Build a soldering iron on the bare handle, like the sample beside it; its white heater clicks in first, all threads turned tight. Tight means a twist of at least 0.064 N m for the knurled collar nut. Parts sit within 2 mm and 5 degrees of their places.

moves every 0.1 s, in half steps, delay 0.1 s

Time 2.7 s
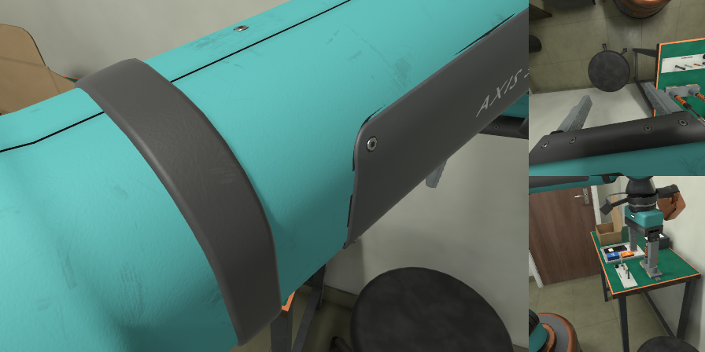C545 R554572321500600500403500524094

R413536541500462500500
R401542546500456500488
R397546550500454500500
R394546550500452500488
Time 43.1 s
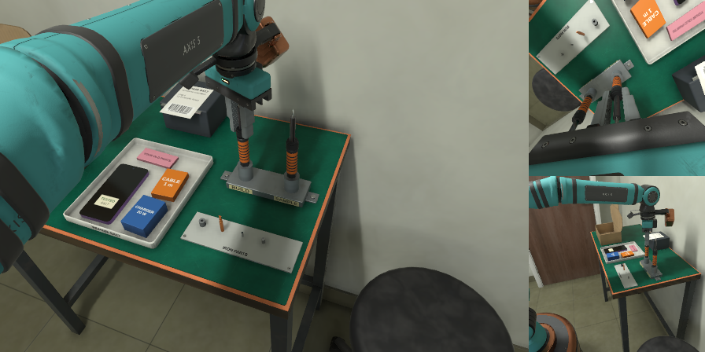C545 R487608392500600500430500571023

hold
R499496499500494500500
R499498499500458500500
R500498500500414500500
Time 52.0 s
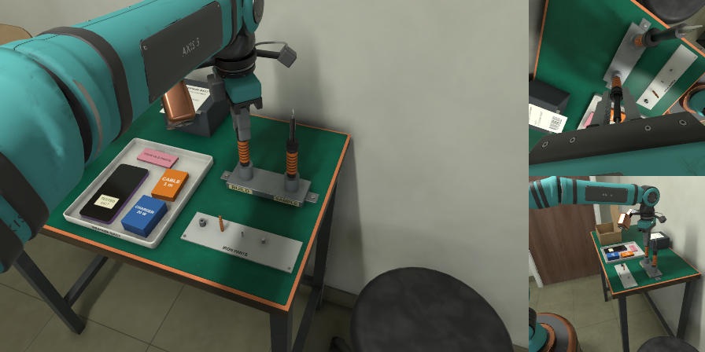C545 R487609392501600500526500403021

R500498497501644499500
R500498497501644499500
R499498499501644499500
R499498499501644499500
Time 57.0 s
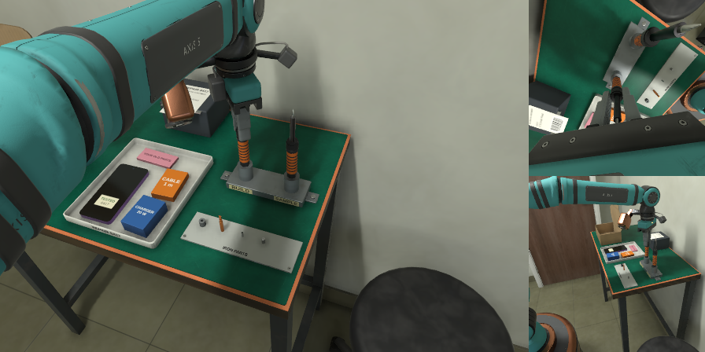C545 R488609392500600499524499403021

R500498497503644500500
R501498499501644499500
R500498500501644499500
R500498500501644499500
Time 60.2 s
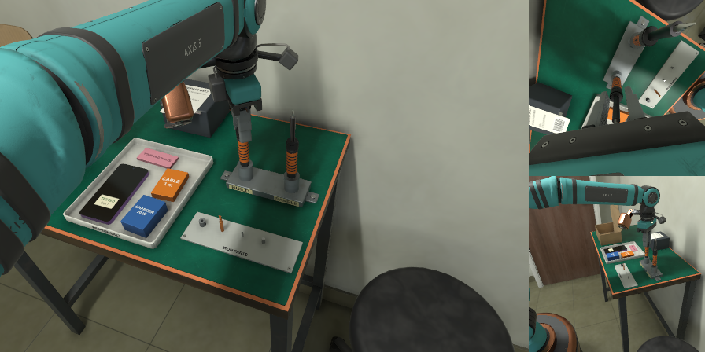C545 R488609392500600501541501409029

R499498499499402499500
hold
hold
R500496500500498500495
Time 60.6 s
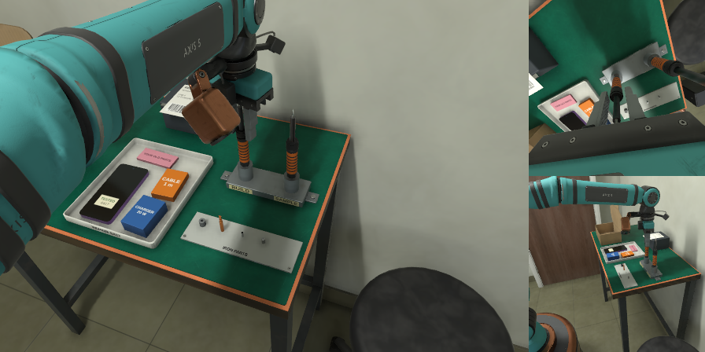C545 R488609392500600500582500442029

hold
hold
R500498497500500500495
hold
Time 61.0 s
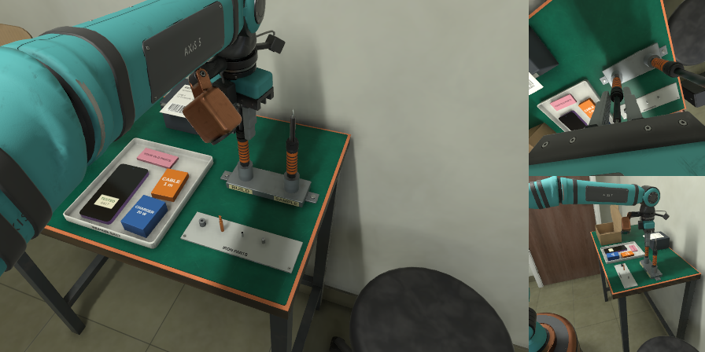C545 R488609392500600500582500443020

R500498497500500500495
hold
R500498497500500500495
R500498497500508500500
R500498497500546500500
R499498499500592500500
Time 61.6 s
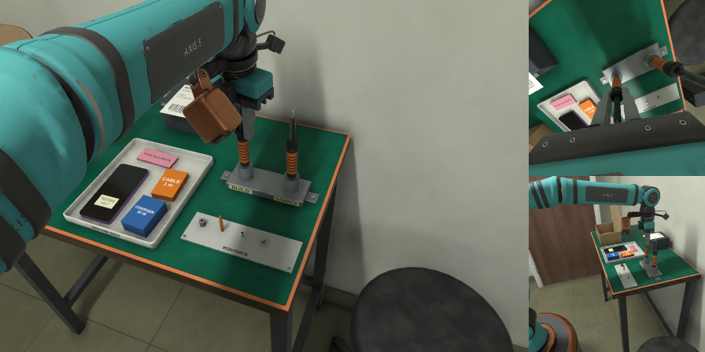C545 R488609392500600500582500442020

R499498499500626500500
R499498499500640500500
R500498497500642500500
R500498497501644499500
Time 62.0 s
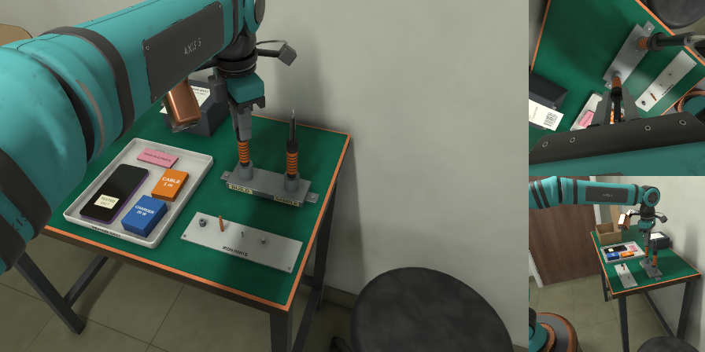C545 R488609392500600500534500406020

R500498497501644499500
R499498499501644499500
R499498499503644500500
R499498499503644500500
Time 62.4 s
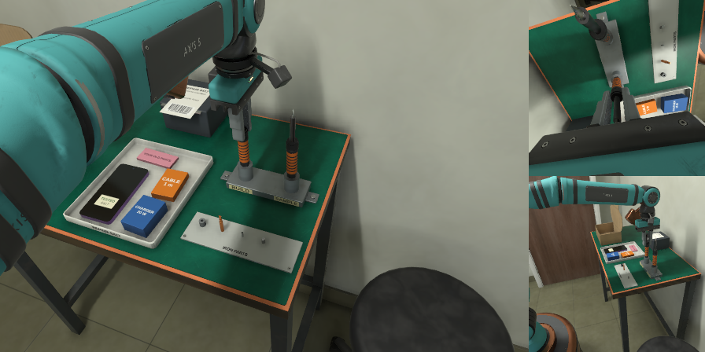C545 R488609392500600499453500412020

R500498497501644499500
R501498499501644499500
R501498499501644499500
R501498499501644499500
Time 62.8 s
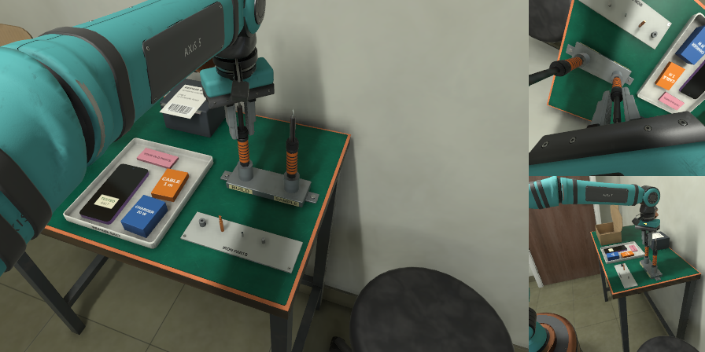C545 R488609392500600500403500476020

R499498499501644499500
R499498499500636497500
R499498499500598497500
hold
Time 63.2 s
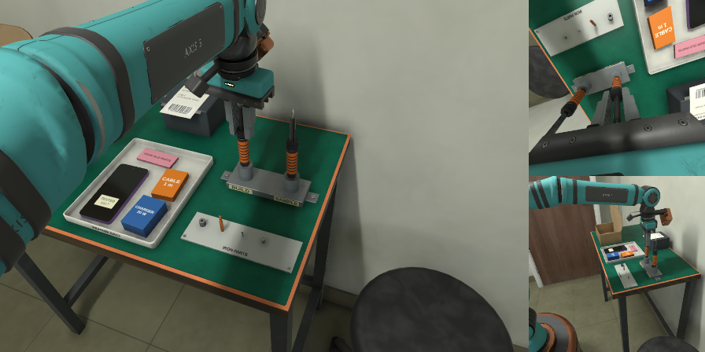C545 R487609392500600500417500555020

R501498499500518500500
hold
hold
hold
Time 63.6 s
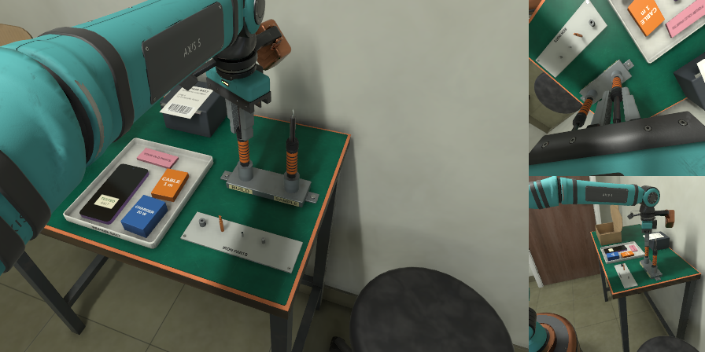C545 R488609392500600500432500573020

hold
R500498497501500499510
R500498497501500499509
hold
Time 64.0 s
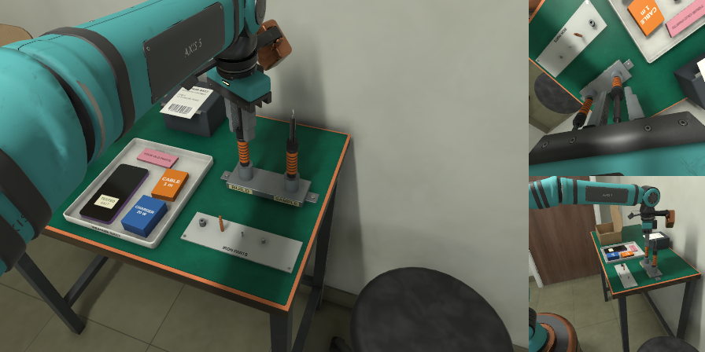C545 R488609392500600500432500573030

hold
R499498499500474500500
R499498499500430500500
R499498499499388499500
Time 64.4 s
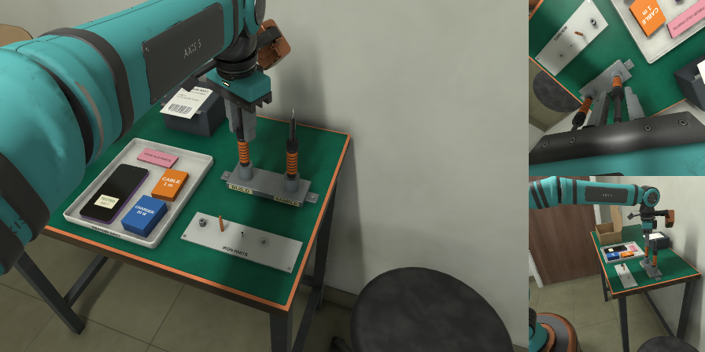C545 R488609392500600500427500568029

R499498499499366499500
R499498499500358500500
R500496497500356500500
R501496499500356500500
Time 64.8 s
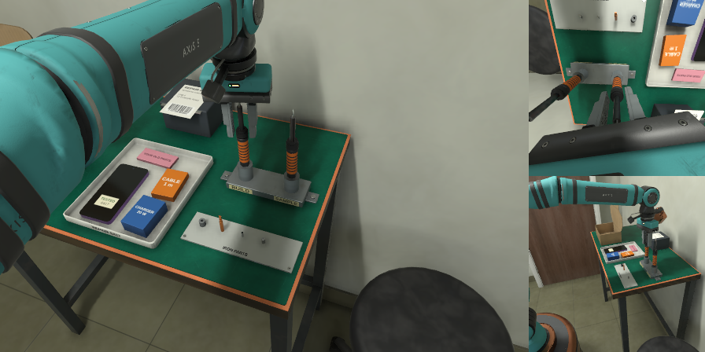C545 R487609392501600500400501500029

R500496497500356500500
R499498499499356501500
R499498499499356501500
R499498499499356501500
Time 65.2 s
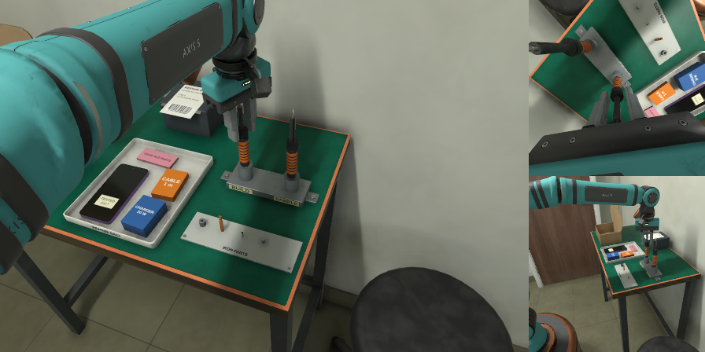C545 R488609392500600500433501425029

R500498500500356500500
R501498499500356500500
R500498497499356499500
R500498497499356499500
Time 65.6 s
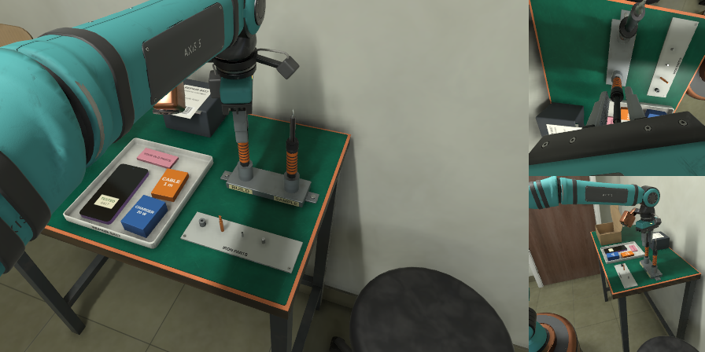C545 R488609392500600500511500401029

R499498499499356499500
R499496499500380500500
R499496499500424500500
hold
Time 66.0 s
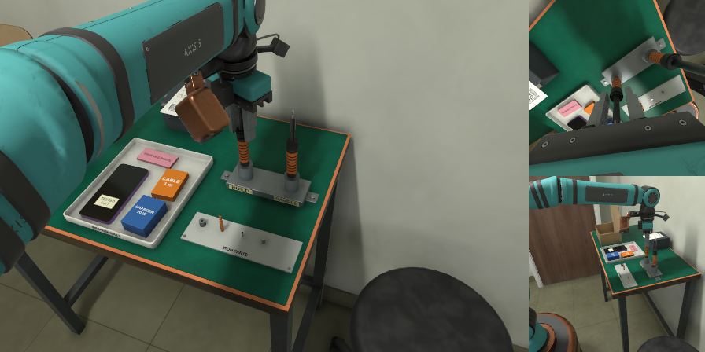C545 R488609392500600500577500437029

hold
R499498499500500500495
hold
R500498497500502500495
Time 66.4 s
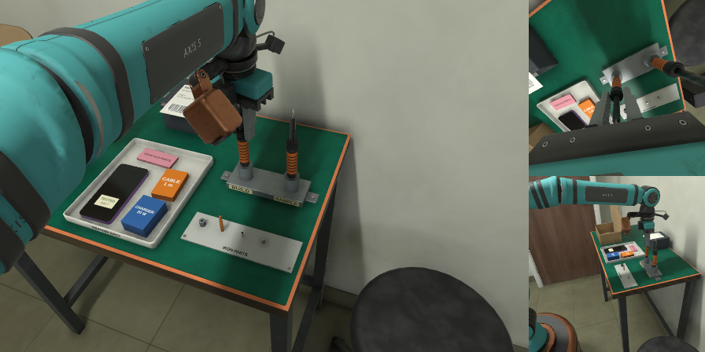C545 R488609392500600500582500443024

hold
R500498497500500500495
hold
R500498500500524500495
R500498500500570500500
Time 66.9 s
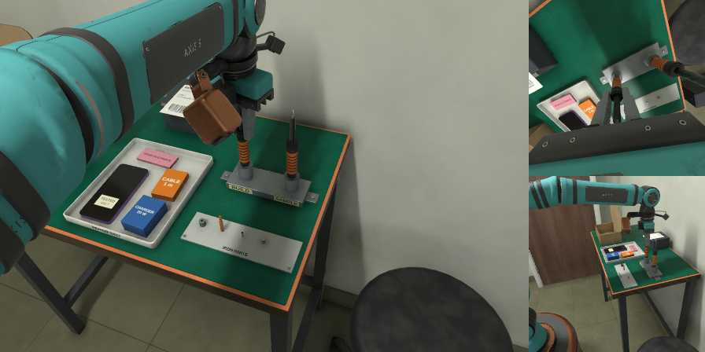C545 R488609392500600500582500443020

R499498499500612500500
R500498497500636500500
R500498497500642500500
R500498497500644500500
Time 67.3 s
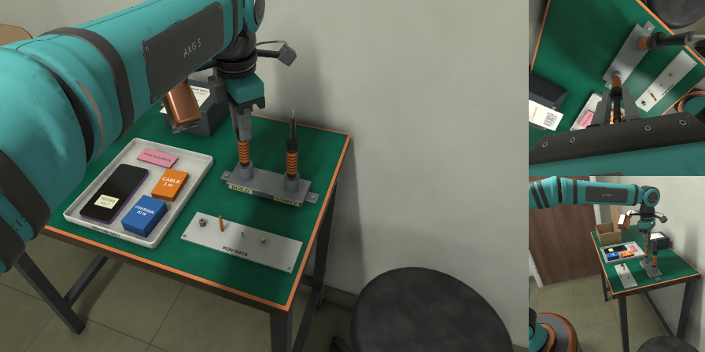C545 R488609392500600500534500406020

R500498497500644500500
R500498497501644499500
R500498497501644499500
R500498497501644499500
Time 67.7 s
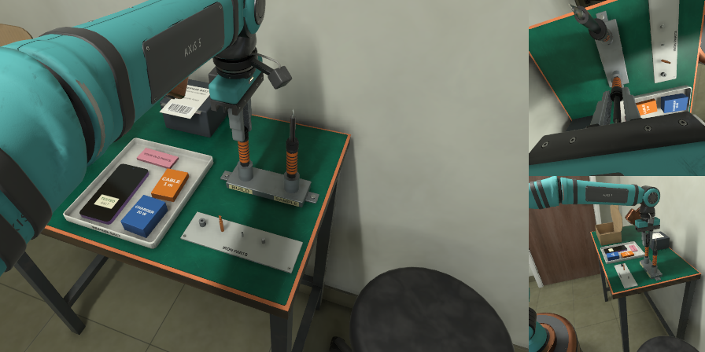C545 R488609392500600500453500412020

R499498499500644500500
R500498500500644500500
R500498500501644499500
R500498497501644499500
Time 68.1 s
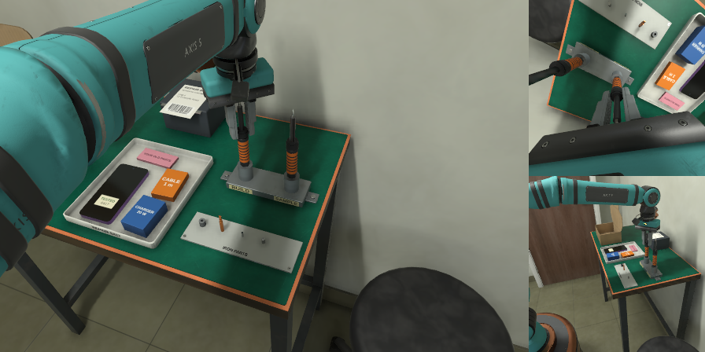C545 R488609392500600499403500476020

R500498497501644499500
R500498497501644499500
R500498497501620499500
R500498497500574497500
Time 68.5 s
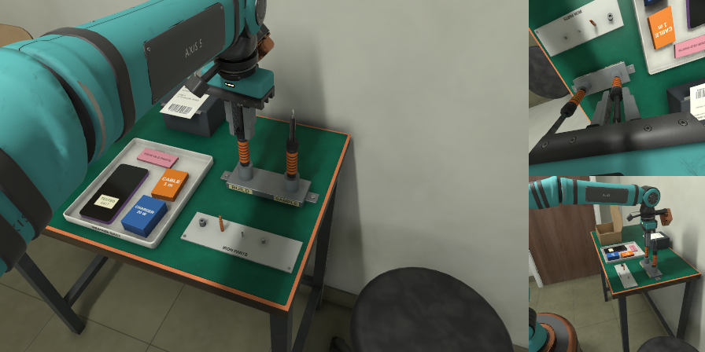C545 R488609392499600500417500556020

R500498497500532497510
R499498499499508499509
hold
hold
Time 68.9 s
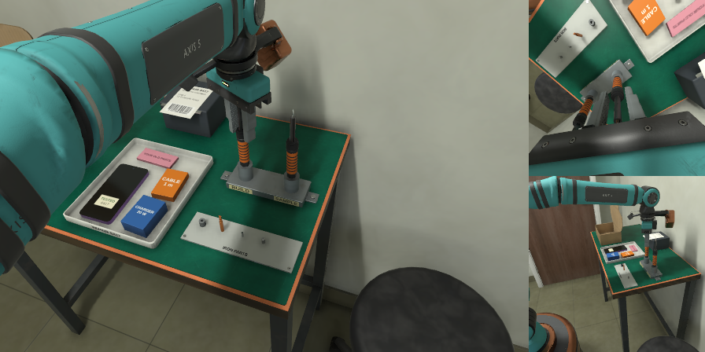C545 R488609392500600500432500573029

R501498499500474500500
R501496499500430500500
R500496497500388500500
R499496499500364500500
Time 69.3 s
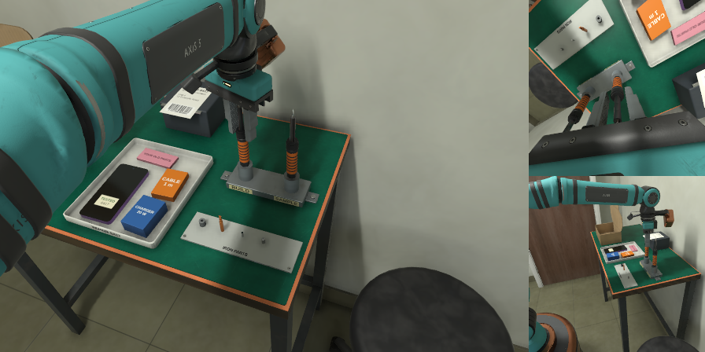C545 R488609392500600500418500557029

R499498499500358500500
R499498499500356500500
R500498497500356500500
R500498497500356500500
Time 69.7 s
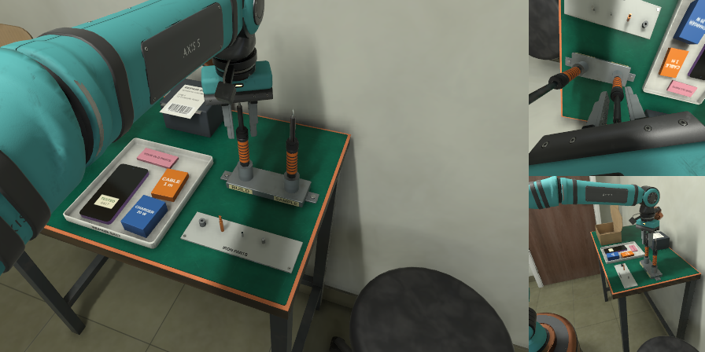C545 R488609392501600500402501479029

R500498497499356501500
R499498499499356501500
R499498499499356501500
R500496500500356500500
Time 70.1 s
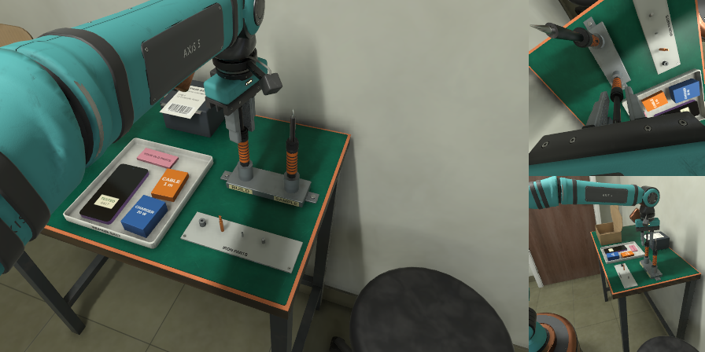C545 R488609392500600500450500413029

R501496499500356500500
R499498499500356500500
R499498499499356499500
R499498499499356499500
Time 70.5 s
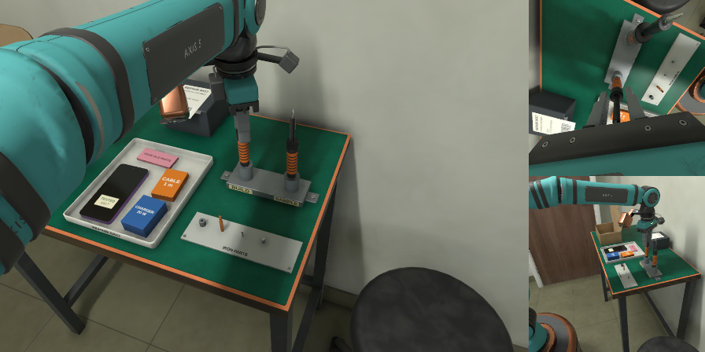C545 R488609392500600501531501405029

R499498499499380499500
R500498497500426500500
R500498497500468500500
hold
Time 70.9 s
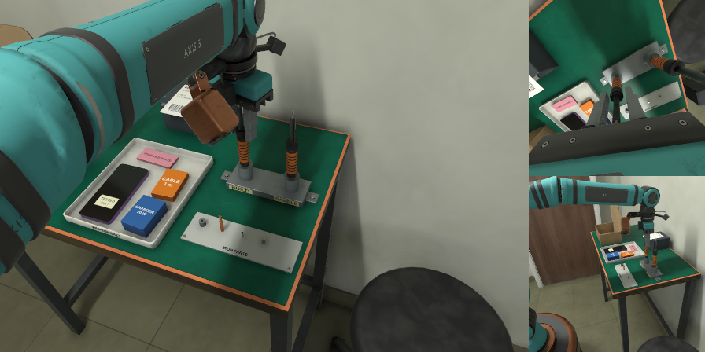C545 R488610392500600500581500442029

R499496499500498500495
hold
R499498499500500500495
hold
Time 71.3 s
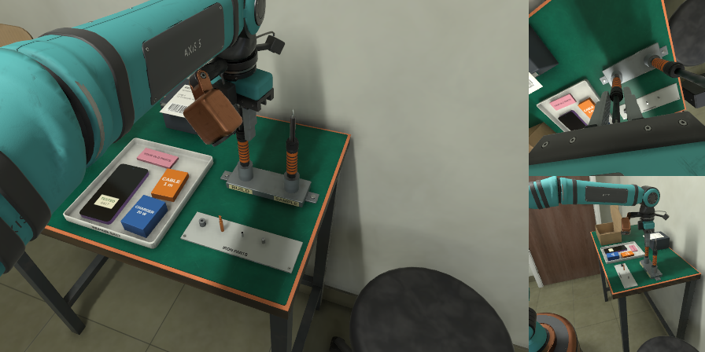C545 R488609392500600500582500443021

R500498497500502500495
hold
R499498499500500500495
hold
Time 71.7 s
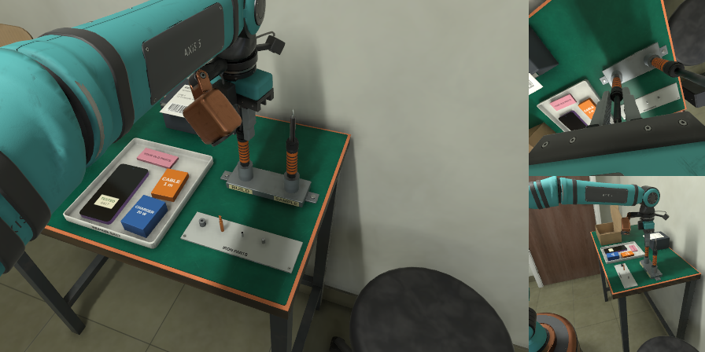C545 R488609392500600500582500443021

hold
hold
hold
R500498497500548500500
R500498497500594500500
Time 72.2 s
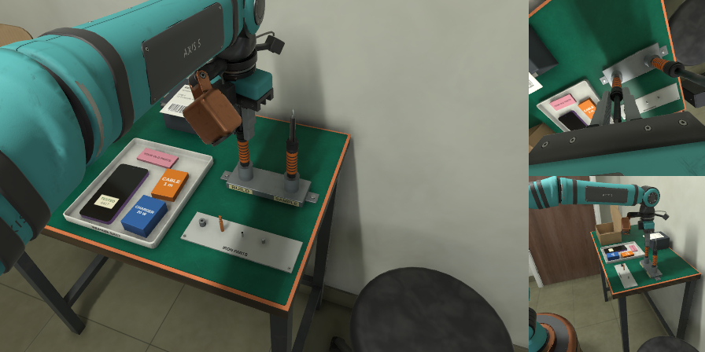C545 R488609392500600500582500443021

R500498497500632500500
R500498497500640500500
R501498499500642500500
R501498499500644500500
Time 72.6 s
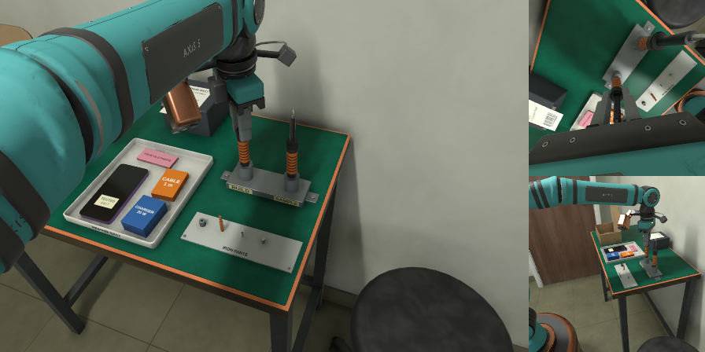C545 R488609392500600500534500406021

R501498499500644500500
R500498497501644499500
R500498497501644499500
R499498499501644499500
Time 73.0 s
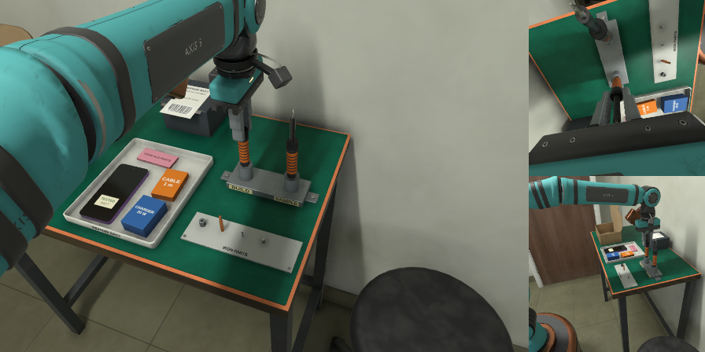C545 R488609392500600499453499412021

R499498499501644499500
R499498499501644499500
R500498497501644499500
R501498499501644499500
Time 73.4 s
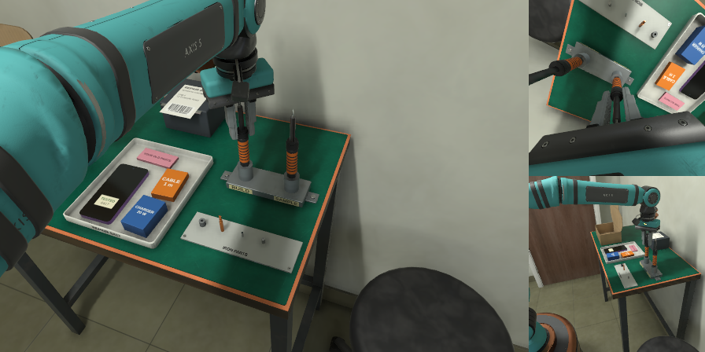C545 R487609392500600499403500476021

R501498499501644499500
R501498499501638499500
R500498497500598497500
R500498497500552497510
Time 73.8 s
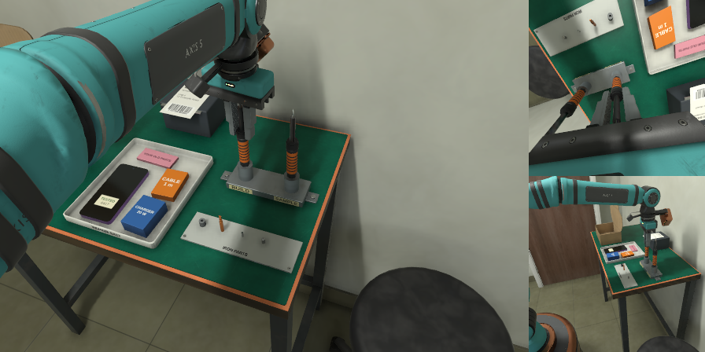C545 R488609392499600500417499555021

R500498497499516499508
hold
R499498499500500500500
R499498499501492499500
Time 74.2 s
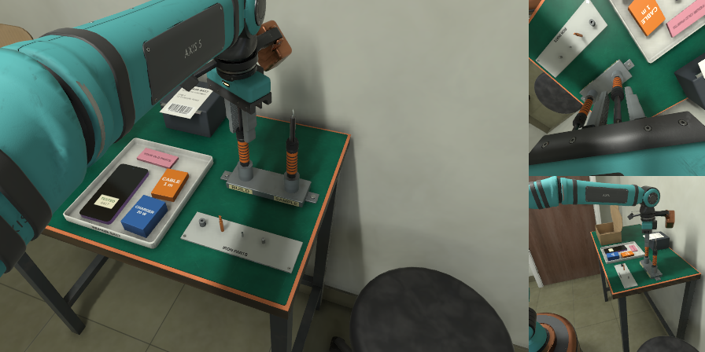C545 R488610392500600500431500573029

R499496499501454499500
R499496499500408500500
R499498499500374500500
R500498500500360500500
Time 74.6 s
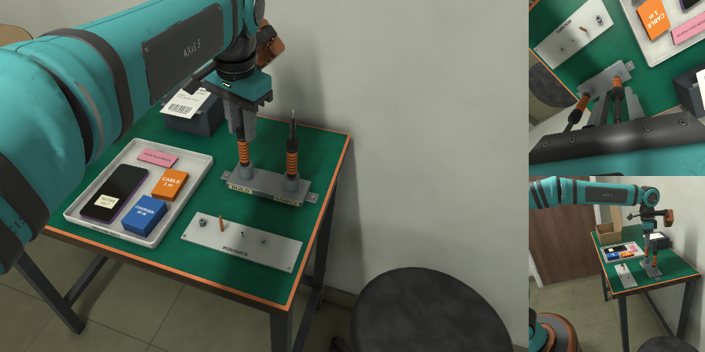C545 R488609392500600500418500557029

R500498497500356500500
R500496497500356500500
R500498497500356500500
R499498499500356500500
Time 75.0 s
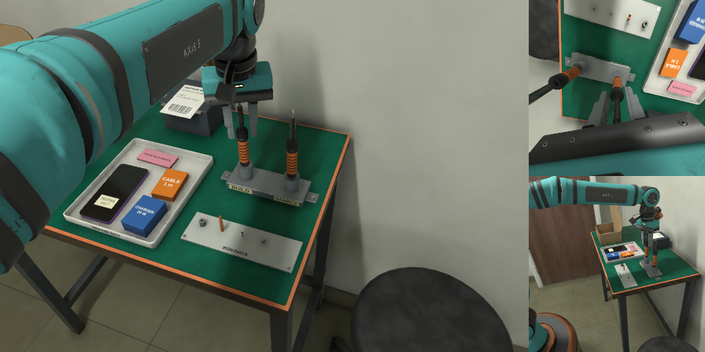C545 R488610392500600500402501479029

R499498499500356500500
R499498499497356500500
R500498497497356500500
R501498499497356500500
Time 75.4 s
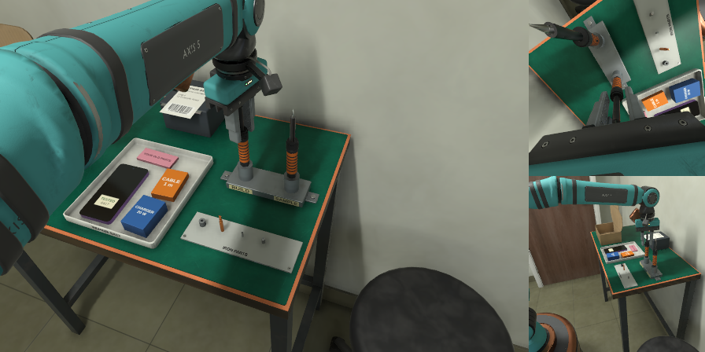C545 R488610392500600501450501413029

R501496499500356500500
R499496499500356500500
R499496499500356500500
R499498499500364500500
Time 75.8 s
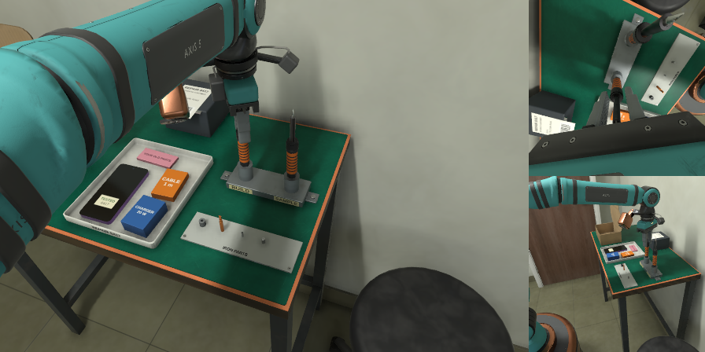C545 R488609392500600500531500405029

R499498499500402500500
hold
R499498499499482499500
R500498497499496499495
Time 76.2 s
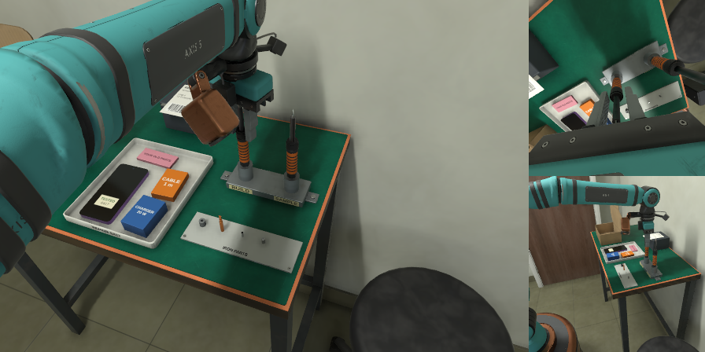C545 R488610392500600500581501442029

hold
R500496497500502500495
R499496499
R499496499500502500495
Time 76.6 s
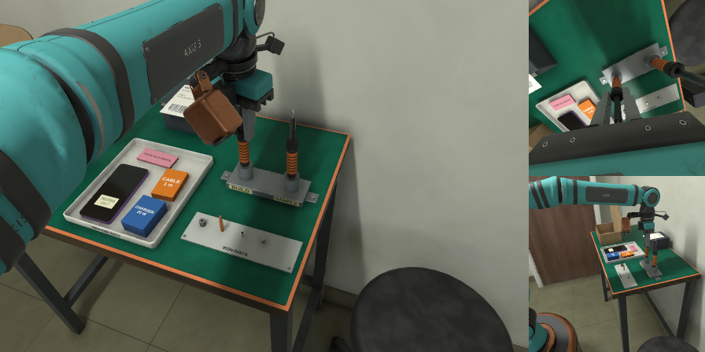C545 R488610392500600500582500443021

hold
R499496499500500500495
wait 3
R500498497501542501500
R500498497501586501500
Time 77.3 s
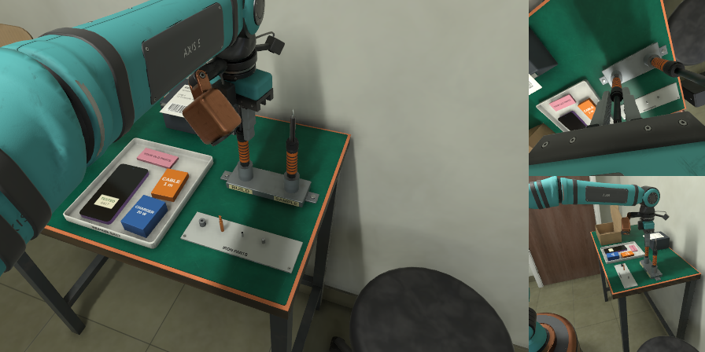C545 R488610392500600500582499442021

R499498499501622501500
R500498500500632500500
R500498500500634500500
R500498500501636499500
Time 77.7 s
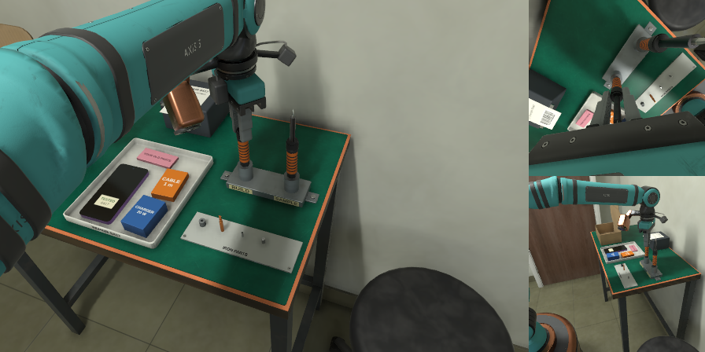C545 R488610392500600500538500407021

R500498497501636499500
R500498497503636500500
R500498497503634500500
R500498497501634499500
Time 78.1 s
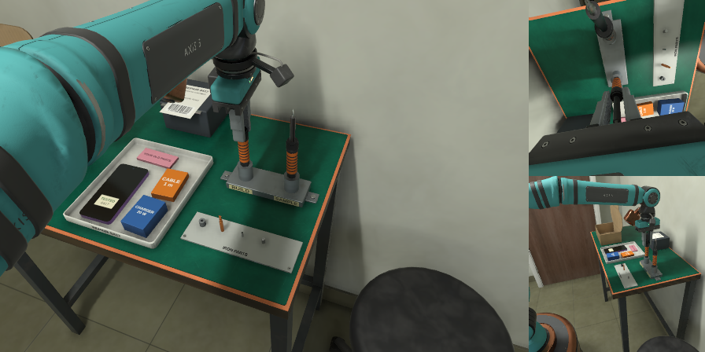C545 R488610392500600499461499408021

R500498500501634499500
R500498500501636499500
R500498497501636499500
R500498497501628499500
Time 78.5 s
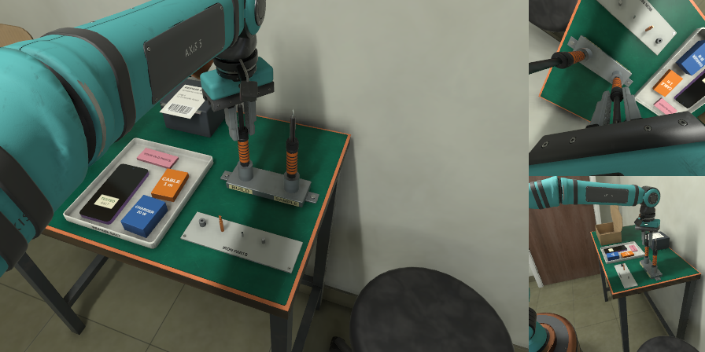C545 R488610392500600500408500461022

R500496497501592499500
R500496497501550499504
R500496500500518500504
hold
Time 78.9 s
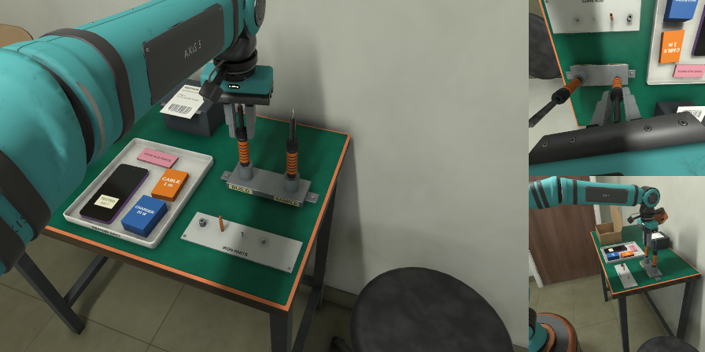C545 R488610392500600500402500519021

hold
hold
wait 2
R500496497501514499500
R500496497501526499500
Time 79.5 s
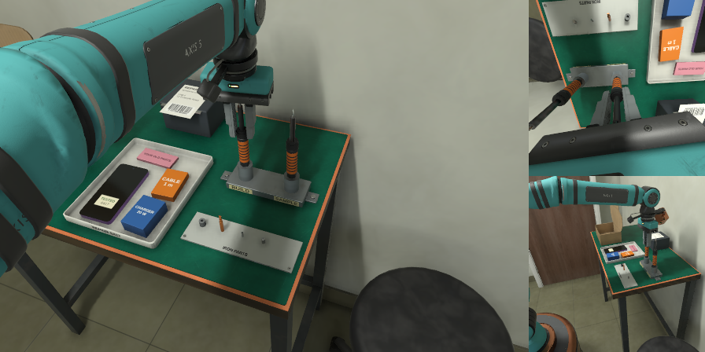C545 R488610392500600500402500521021

R500494497501536499500
R501494499500538500500
R501494499500528500500
hold
